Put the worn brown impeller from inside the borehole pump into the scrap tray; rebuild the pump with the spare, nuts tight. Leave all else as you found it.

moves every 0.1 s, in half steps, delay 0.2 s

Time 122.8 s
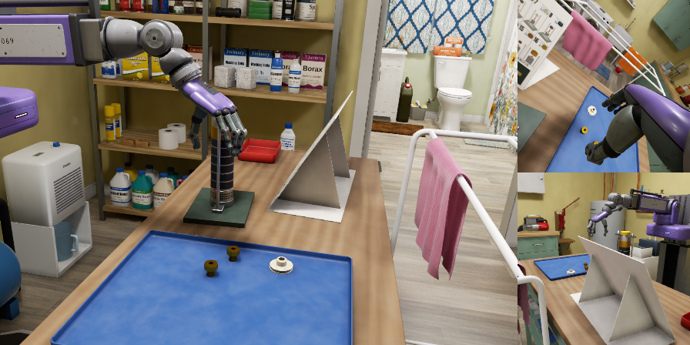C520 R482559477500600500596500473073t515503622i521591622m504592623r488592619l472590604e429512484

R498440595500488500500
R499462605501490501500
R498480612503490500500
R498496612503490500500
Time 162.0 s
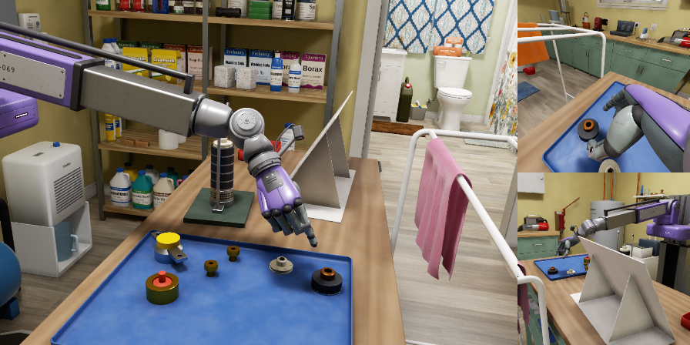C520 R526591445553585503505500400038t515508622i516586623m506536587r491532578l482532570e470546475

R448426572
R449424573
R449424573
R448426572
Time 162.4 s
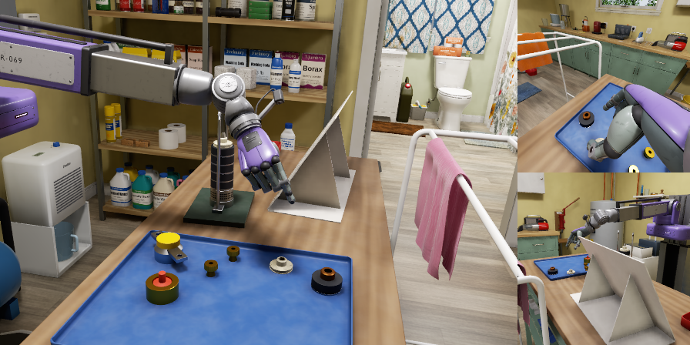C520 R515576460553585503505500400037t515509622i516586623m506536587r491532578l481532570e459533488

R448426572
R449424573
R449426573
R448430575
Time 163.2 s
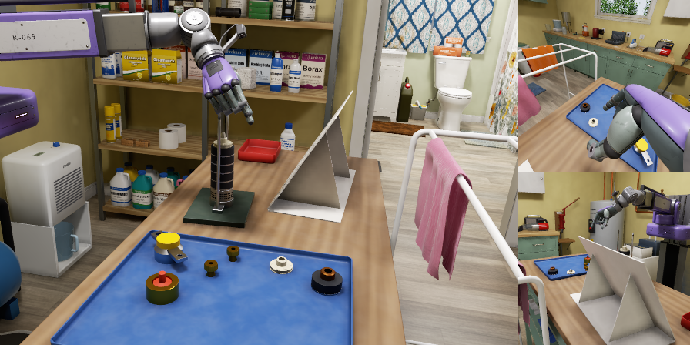C520 R494548491553585503505500400037t515509622i516586623m506536587r491532578l481532571e438510514

R436482593
R436494593
R437512589501502501500
R442532580
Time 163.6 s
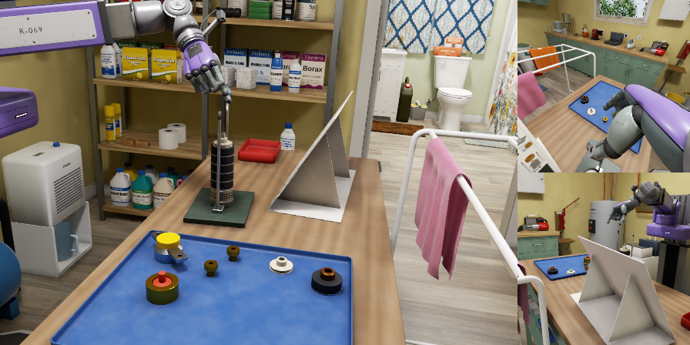C520 R481544510553585502505500400037t515509622i516586623m506536587r491532578l481532571e426507529

R462562555
R481584526
R493576507
R496552502
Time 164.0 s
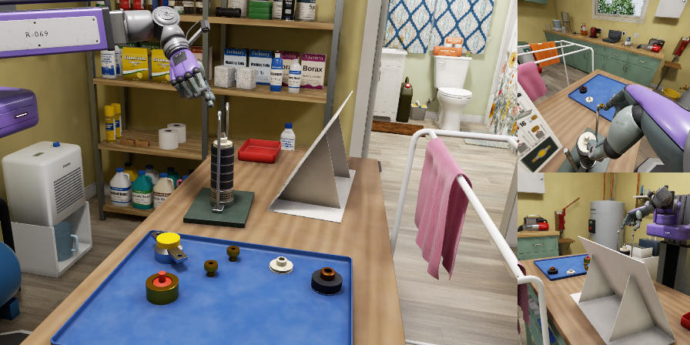C520 R473555522553585502504500400037t515509622i516586623m506536587r491532578l481532571e419516538

R499526499
hold
R499500499
hold
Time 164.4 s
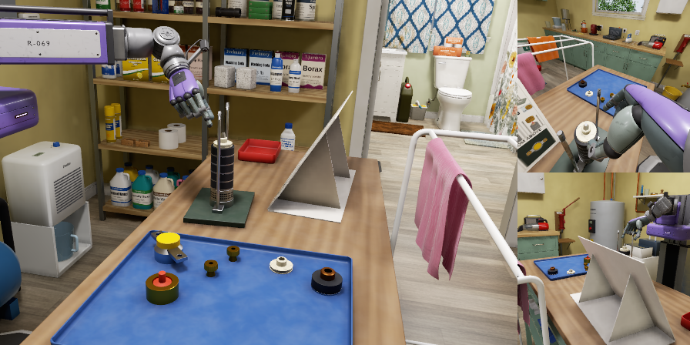C520 R473563523553585502504500400037t515509622i516586623m506536587r491532578l481532571e419522538

hold
R503516497
R506534497
R510552498
R513560498
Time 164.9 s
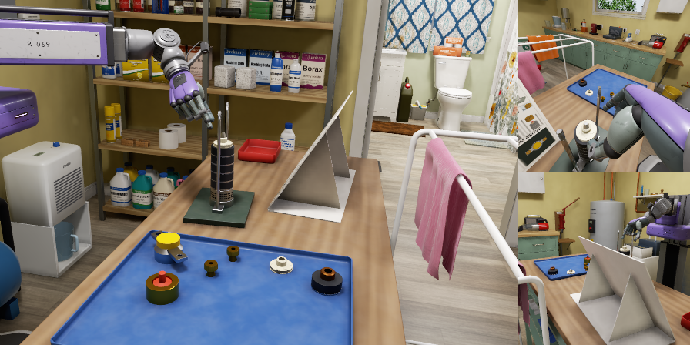C520 R473566522553585502504500400037t515509622i516586623m506536587r491532578l481532571e420524538

R518554498
R523540500
R523528500
R520520497
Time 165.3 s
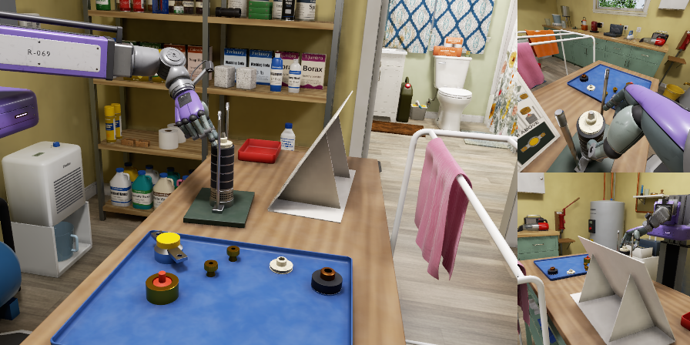C520 R477577523553585502504500400037t515509622i516586623m506536587r491532578l481532571e424533539

R511510497
hold
hold
hold
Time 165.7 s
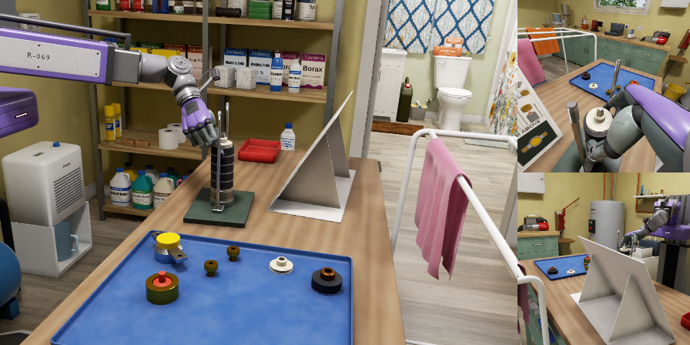C520 R480580523553585502504500400037t515509622i516586623m506536587r491532578l481532571e427536539

Rt500503500i499492500
Rt500504500
Ri500493500
Ri500498500
Ri500495500m500500499l501500500
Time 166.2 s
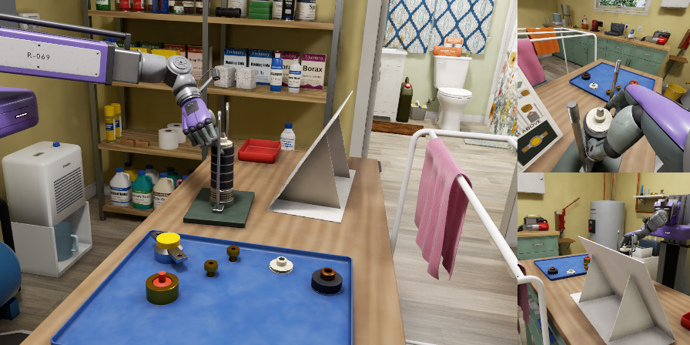C520 R480580523553585503504500400032t515511622i515580623m506536587r491532578l481532571e426536539

Rt501506500i501490500m500499497r500499496l501500497
Rt501511499i501486500m500498496l502499496
Rm500498496r501499496
Rt500513498i501485499m500498496r501499496l502500496
Rm500498496r500499496l502500496
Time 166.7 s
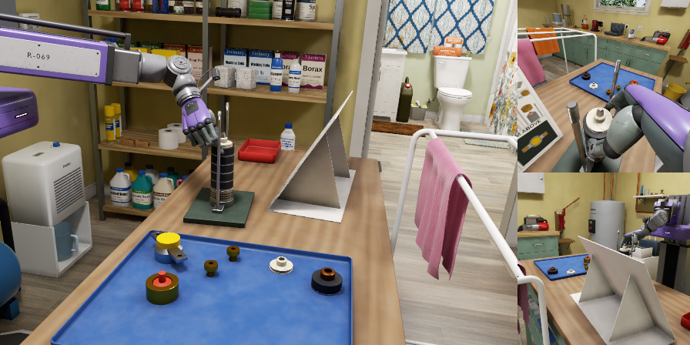C520 R480580523553585503504500400030t515512622i515578623m506535584r491531576l482531567e426536539

Rm500499496r500499496
Rm500499496r500499496l501499496
Rm501499496r500499496l500499496
R499496499m501499496r500499496
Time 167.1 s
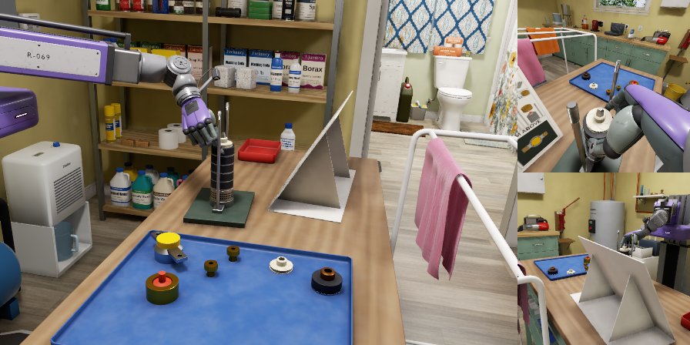C520 R480580523553585503504500400028t515512622i515578623m506533578r492530571l484531562e426536539

R499480499m500499496r500499496l500500497
R499462499m500500496r500499496
R499448499
R499440499m500500497r500500497
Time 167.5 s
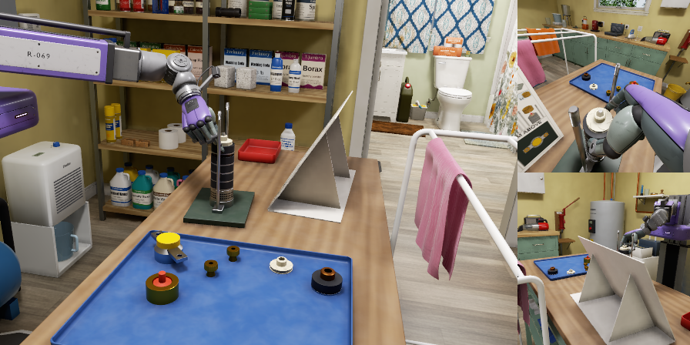C520 R480576523553585503504500400028t515512622i515578623m507532574r492528567l483530558e426533539

R499422499
R500406497
R500394494
R504394487499498499500
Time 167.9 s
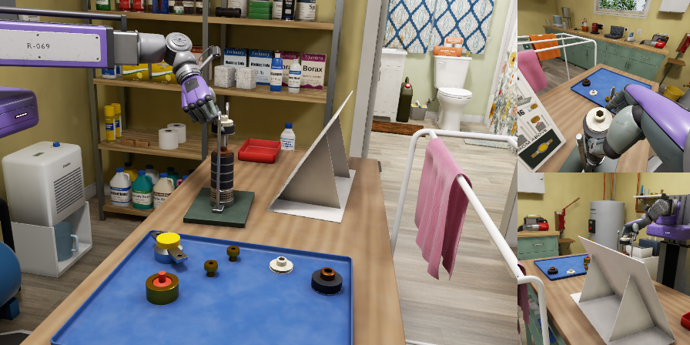C520 R480561523552585503504501400028t515512622i515578623m507532571r492528565l483531557e426520539

R516418457
R530448426499496499500
R540480403501494499500
R542500396501492499500
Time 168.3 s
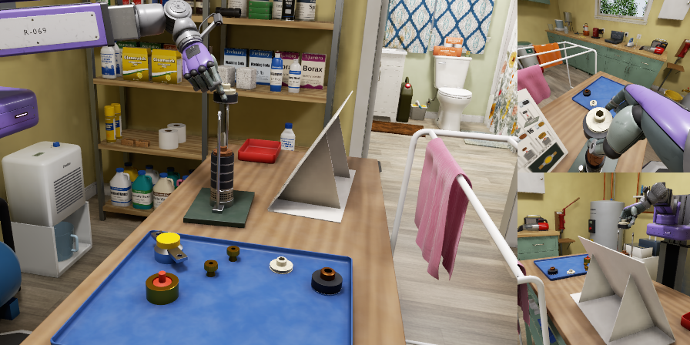C520 R483545515552585503506500400028t515512622i515578623m507532571r492528565l483531557e429507532

R543516392499492499500
R542524393499494499500
R540536397499494499500
R539544399499494499500
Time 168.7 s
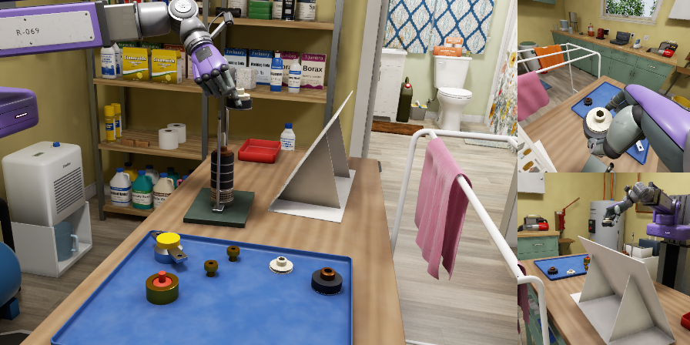C520 R492547495552585506512501401028t515512622i515578623m507532571r492528565l483531557e435509514

R537552400499494499500
R536558404500492497500
R535562409501492499500
R535562409500494500500
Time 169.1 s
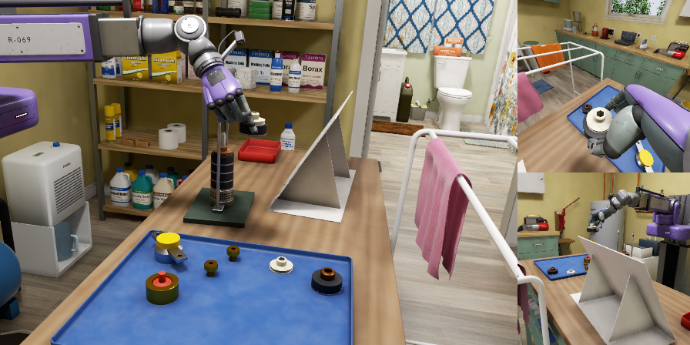C520 R501557475552585509517500401028t515512622i515578623m507532571r492528565l483531557e441517497

R535562409499494499500
R533564410499494499500
R533564410500494500500
R535564409500494500500
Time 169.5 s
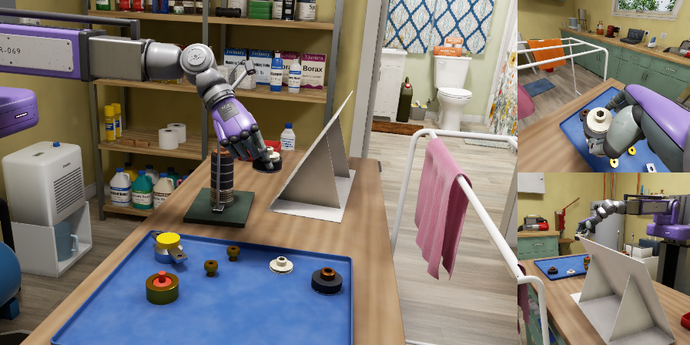C520 R508570457552585512522500402028t515512622i515578623m507532571r492528565l483531557e448528481

R535564409499494499500
R533564410499494499500
R535564412500494500500
R535568412500494500500
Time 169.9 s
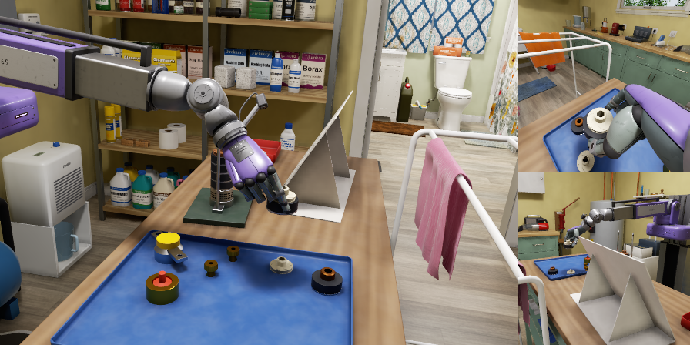C520 R516583439551585514526500403028t515512622i515578623m507532571r492528565l483531557e455539465

R531572419499494499500
R524578432499494499500
R517584453
R511584471
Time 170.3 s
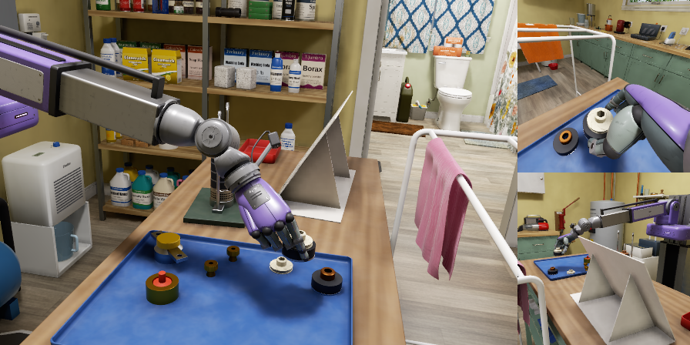C520 R522598423550585516531500405028t515512622i515578623m507532571r492528565l483531557e462551449

R503568489
R498550496500500500500
R496526499
hold
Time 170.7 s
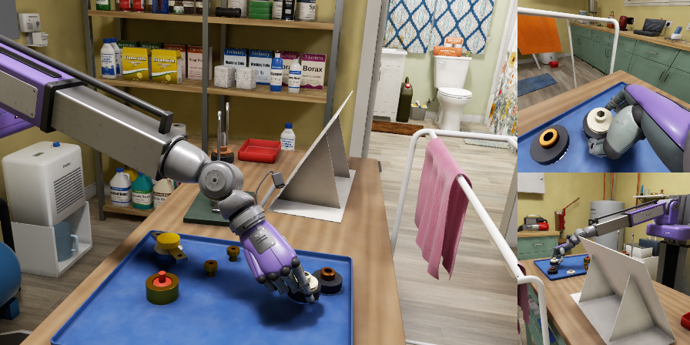C520 R524612419550585516531500405028t515512622i515578623m507532571r492528565l483531557e464564445

R497498500
hold
hold
R500506500
R499516501
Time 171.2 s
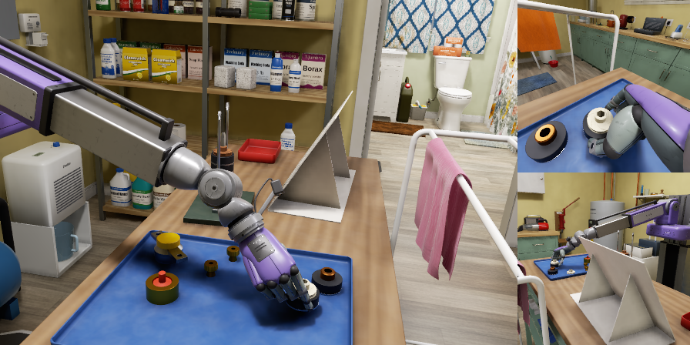C520 R524613419550585516531500405028t515512622i515578623m507532571r492528565l483531557e464565445

R497518500
R497514500
hold
hold
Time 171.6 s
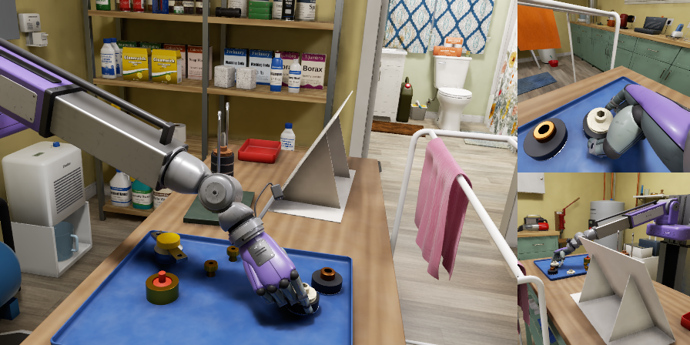C520 R524616420550585516531500405028t515512622i515578623m507532571r492528565l483531557e465568445

hold
R499500499501500499500t499509498i501489499m500501499
Rt500503500i501496500m500500499r500500499
R499500499500500497500t500499500i500501500m500500501r500500499
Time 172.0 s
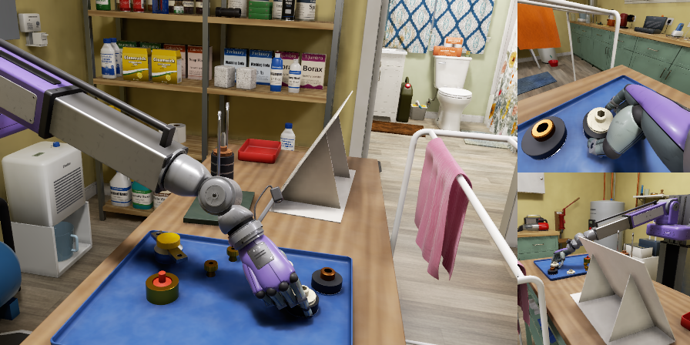C520 R524617420550585517531500405028t516512622i515578623m507532570r492528565l483531557e464568445

R499500499501500496500m500500501r499500500
R497500500501500496500t500499500r499500500
R497496500t500499500i500501500r500500499
R499484501t500497500i500503500r500500499
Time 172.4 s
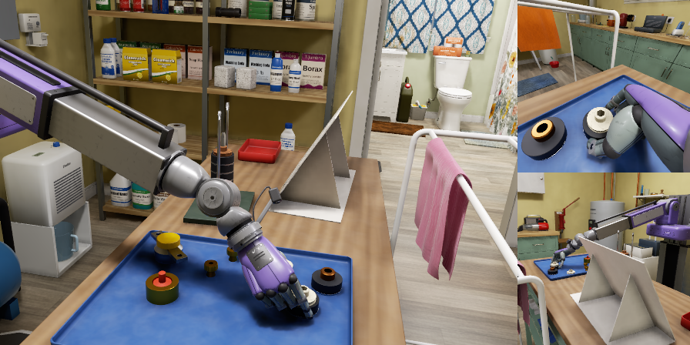C520 R524617419552584517531500405030t516511623i515580623m507532571r492528565l483531557e464569445

R500468500499500501500t500495499i500506499m500500505r500500503l500500502
R497454500t499497500m500502509r500501506l500500505
R491444497499500504500t499499500i500504500m500502509r500501505l499501510
R483442495m499503509r499503507l499501507
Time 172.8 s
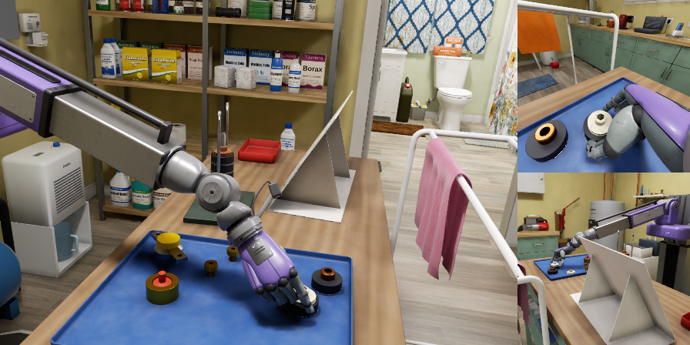C520 R524612420552584517531500405037t516506622i515585622m507532575r492528568l483530559e464565445

R474444492i500501500m499503507
R474454492m499502506r499502504l500501502
R479468493m500501503r500501503l500501502
R489482497l500501505
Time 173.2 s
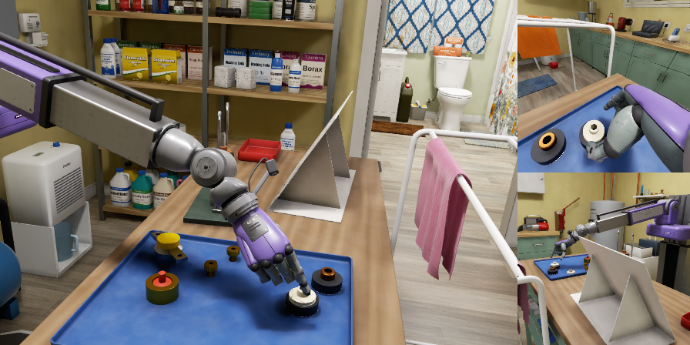C520 R519602418550585517531500405040t515507622i515588622m506536585r491531575l482531566e460555445

Rr500500502
hold
hold
R492486514
R485470533500502500500t500504500i500495501r500500498l501500500
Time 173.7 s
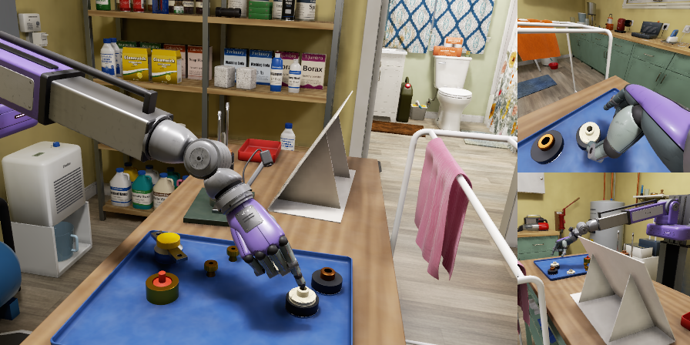C520 R518599418550585517531500405040t515507622i515588622m506536586r491531578l482532570e459553444

R479452557500506500500t500500499i500499500r500500499
R473440574500506500500t500502499i500498500
R471432583500506500500i500502500l500500501
R468432588500506500500i500501500
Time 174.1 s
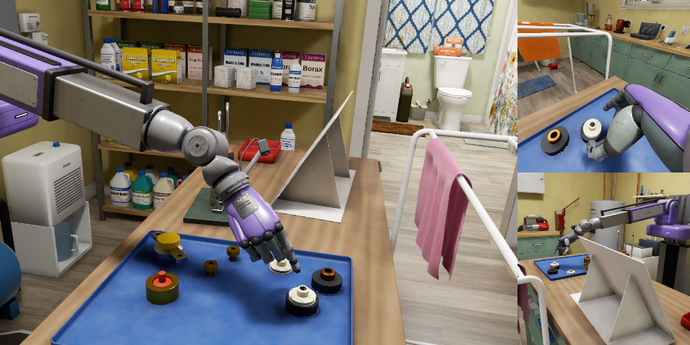C520 R515593426551585515529500404037t515508622i515585623m506536586r491532578l482532570e455546454

R468430588500508500500t500500501
R467430590500508500500
R467430590500506500500
R465430591501506501500
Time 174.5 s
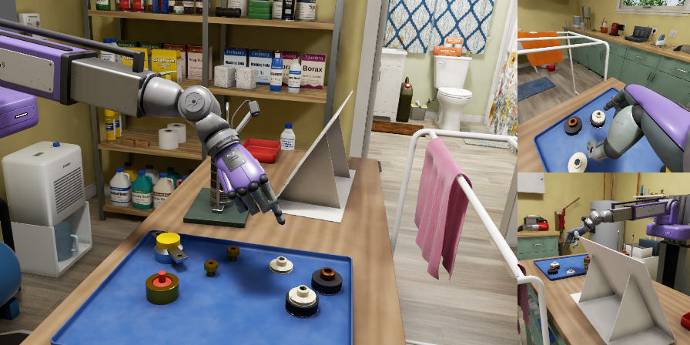C520 R509579444552585512524500403037t515509622i515587623m506536586r491532578l482532570e448534472

R464432590501506501500
R464432590501506499500
R462434589501506499500
R461434587500506500500
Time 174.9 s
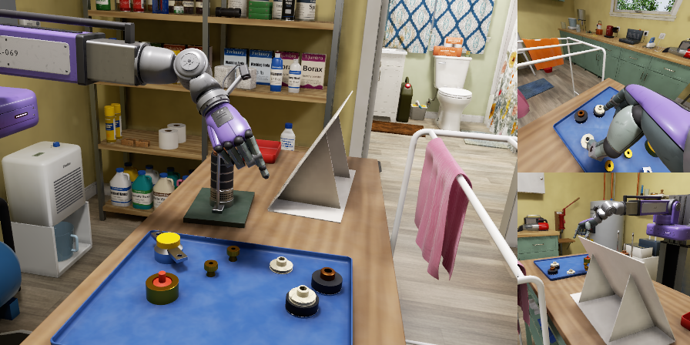C520 R502565462552585510519500402037t515509622i515587623m506536586r491532578l482532570e441523488

R459434589501506501500
R459436589501506501500
R457446594501506501500
R453458599500506500500
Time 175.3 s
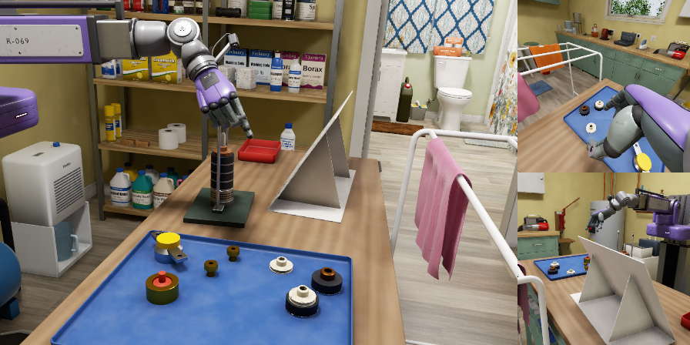C520 R494552480553585507514500401037t515509622i515587623m506536586r491532578l482532570e435512504

R450474602500506500500
R448486603501506501500
R447496604501506501500
R446504600501506501500
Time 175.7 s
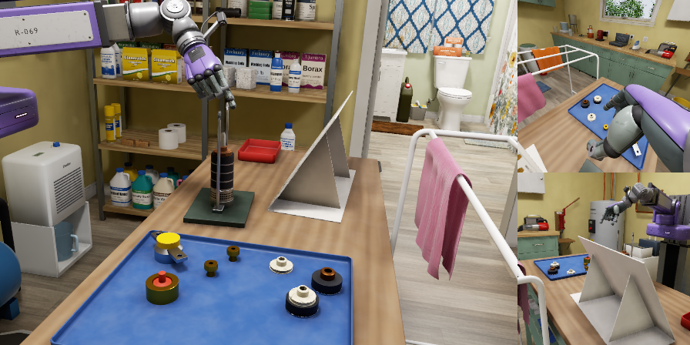C520 R484544500553585505510499400037t515509622i515587623m506536586r491532578l482532570e427507522

R452534584501506501500
R465566566
R481590534
R492594511
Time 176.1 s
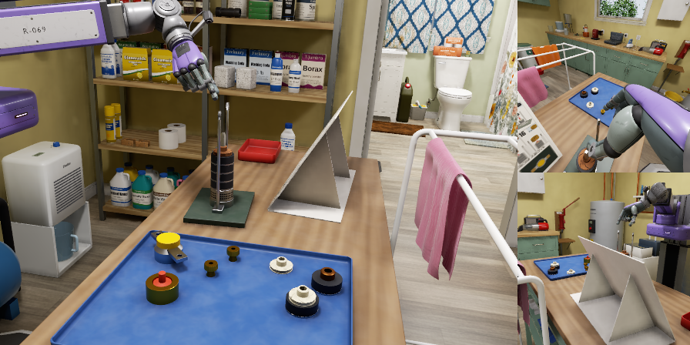C520 R474549519553585502505500400037t515509622i515587623m506536586r491532578l482532570e420513537

R497580500501500501500
R499554499
R499526499
R499508499
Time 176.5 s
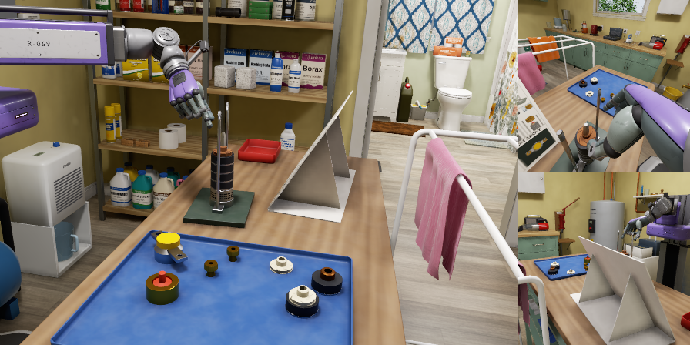C520 R473566522553585502505500400037t515509622i515587623m506536586r491532578l482532570e419525538

hold
hold
R507506498t500503499i500496500
R516516498t500506499i500492500
